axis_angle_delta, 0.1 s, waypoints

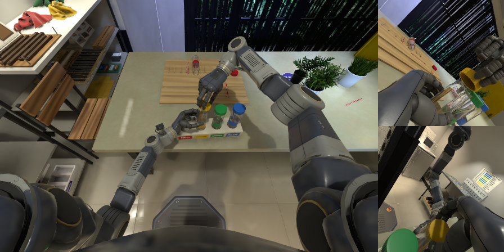R 505 -72 209, -27 27 -93, -66 65 38, 43, tips 16 13 124, 24 70 125, 6 73 125, -10 43 56, -22 41 51. L 496 -52 121, 7 -100 0, -100 -7 -4, 41, tips 16 -18 124, 21 -74 125, 4 -74 126, -13 -74 121, -27 -69 109. Base. Head 0 57. Camera 103 0 669, 54 0 -84, 0 -100 0

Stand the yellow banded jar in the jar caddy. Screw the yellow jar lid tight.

right position: 0.0 0.1 -1.0; rotation: -0.36 -0.91 -0.23 0.2; gripper: 2.9; thumb: 0.1 3.0 -0.6; index: -0.2 -1.5 -0.4; middle: 0.0 -1.3 -0.4; ring: 0.0 -0.1 0.0; little: 0.0 0.0 0.0
left position: 0.1 0.0 -0.2; rotation: 0.17 0.57 -0.80 0.6; gripper: 2.6; thumb: 0.0 -3.8 -1.3; index: 0.0 2.1 -0.5; middle: 0.1 1.2 -0.3; ring: 0.1 0.6 -0.1; little: 0.0 0.0 0.0
base: 0.0 0.0 0.0
head: 0.0 -0.1
